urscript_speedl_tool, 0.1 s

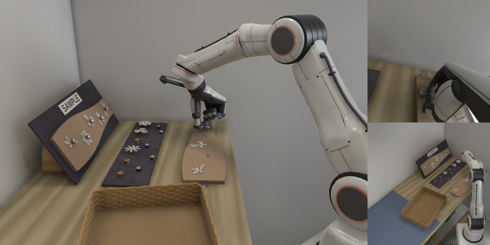R 72 465 1185, 1 100 2, 58 -2 82, 0, tips 24 54 154, 26 79 157, 9 62 104, -14 57 92, -30 56 83. Base. Camera 482, 0 35 94, 100 1 0

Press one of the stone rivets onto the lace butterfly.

speedl(in_tool([-0.001, 0.004, 0.006, 0.00, 0.00, 0.00]), a=5)
rq_move(255)
set_thumb([0.000, 0.000, 0.000])
set_index([0.001, -0.010, 0.001])
set_middle([0.000, 0.000, 0.000])
set_ring([0.000, 0.000, 0.000])
set_little([0.000, 0.000, 0.000])
set_base([0.000, 0.000, 0.00])
